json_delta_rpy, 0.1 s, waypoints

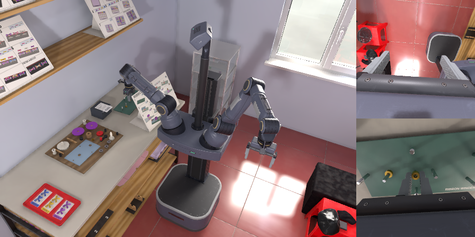R -170 -661 46, 0 0 -100, -100 -8 0, 16. L 341 463 408, 0 0 -100, 0 -100 0, 110. Base. Camera 1375 497 1441, -70 -32 -64, -45 89 4

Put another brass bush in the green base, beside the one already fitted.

{"right": {"position": {"x": 0.0, "y": 0.0, "z": -6.0}, "rotation": {"roll": 0.2, "pitch": 0.2, "yaw": 0.6}, "grip": 0.08}, "left": {"position": {"x": 0.2, "y": 0.1, "z": -0.2}}, "base": {"forward": 0.8, "left": 0.0, "turn_left": 0.0}}
